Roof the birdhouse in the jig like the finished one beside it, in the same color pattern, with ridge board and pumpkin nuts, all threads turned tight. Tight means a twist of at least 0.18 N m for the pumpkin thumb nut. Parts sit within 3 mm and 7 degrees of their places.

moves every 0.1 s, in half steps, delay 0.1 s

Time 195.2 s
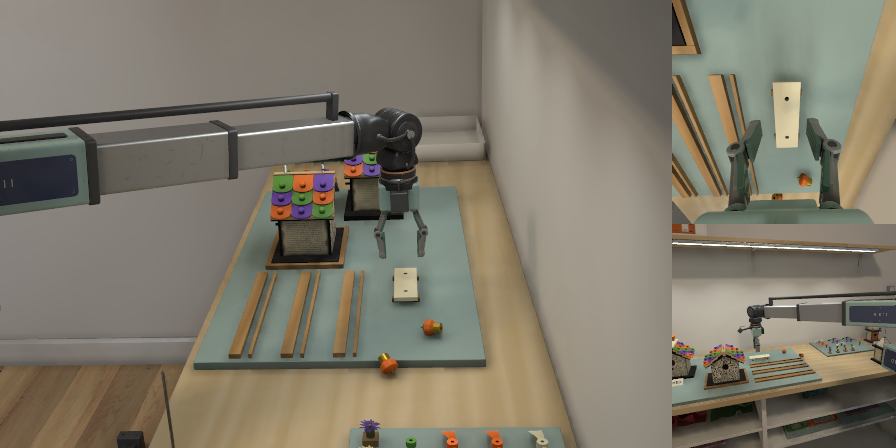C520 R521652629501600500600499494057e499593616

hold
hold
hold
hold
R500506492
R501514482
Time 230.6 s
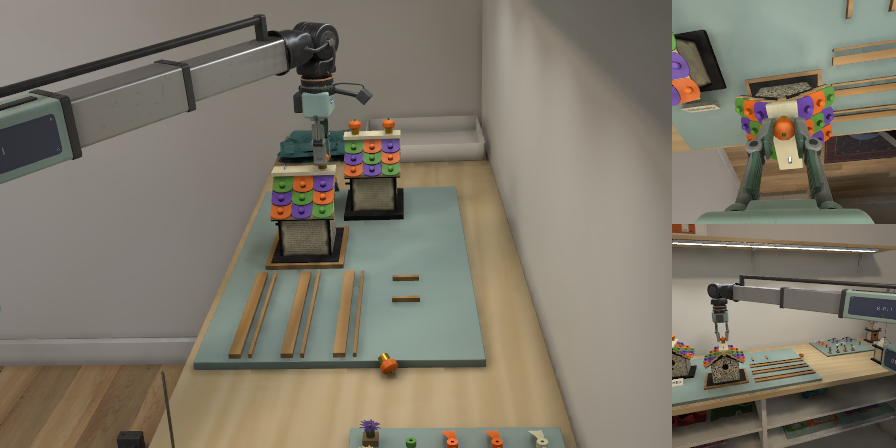C520 R485619679500600500473500404026e468564661

R500502500500648500500
R500502500500648500500
R500502500500648500500
R500502500500648500500
R500502500500648500500
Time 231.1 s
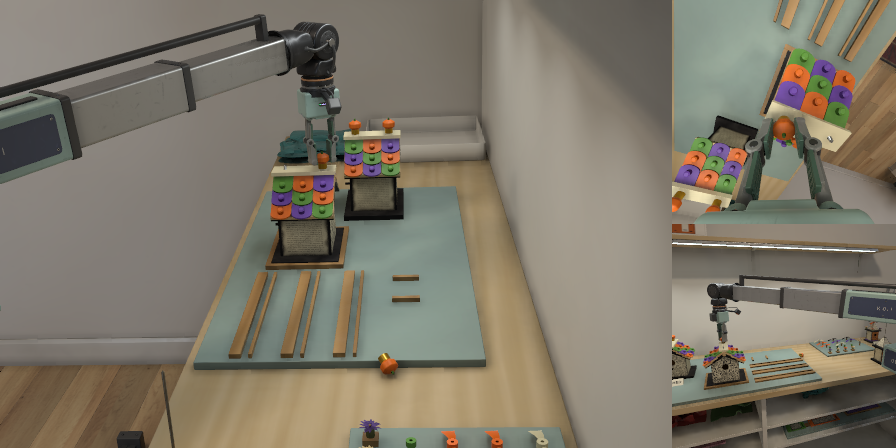C520 R485619679500600500404500474026e468564661

R500502500500640500500
R500502500500602500500
hold
hold
hold
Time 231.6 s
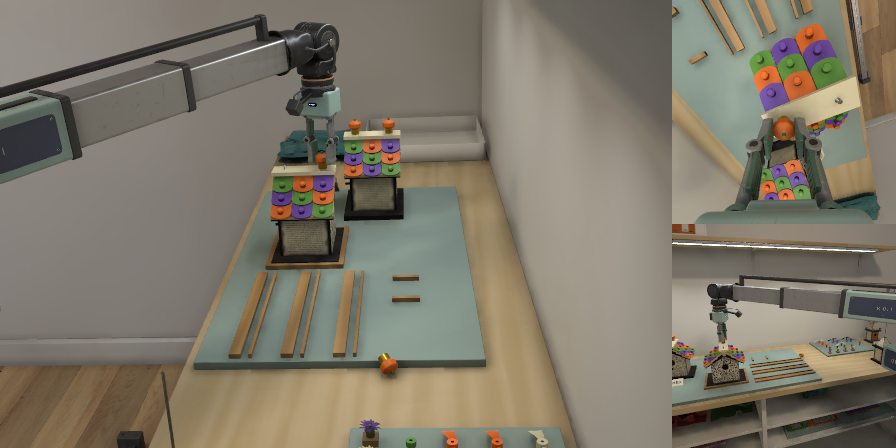C520 R485619679500600500411500546026e468564661

R500502500500502500500
hold
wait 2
R500502500500498500509
R500502500500490500500
R500502500500452500500
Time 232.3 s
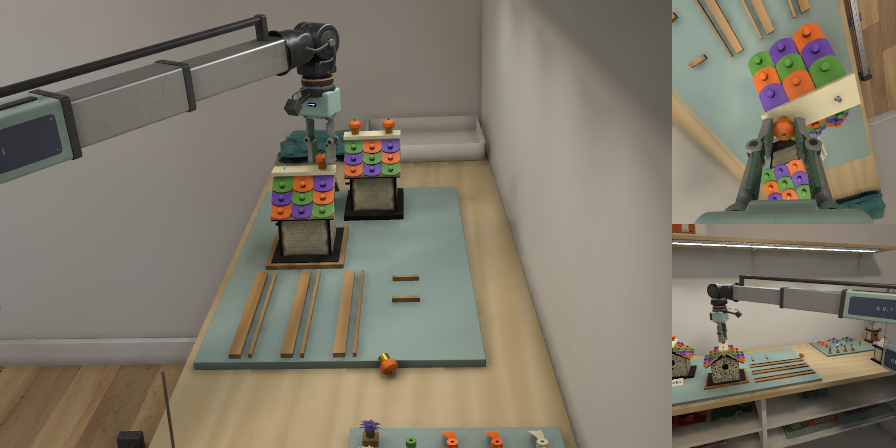C520 R485619679500600500412500548026e468564661

R500502500500408500500
R500500500500376500500
R500500500500360500500
R500500500500356500500
R500500500500354500500
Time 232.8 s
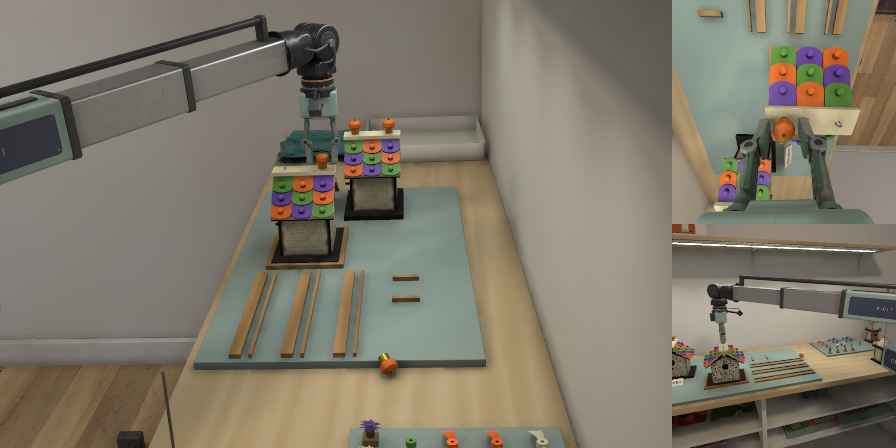C520 R485619679500600500400500491035e468564661

R500500500500352500500
R500500500500352502500
R500500500500352502500
R500500500500352500500
R500500500500352500500
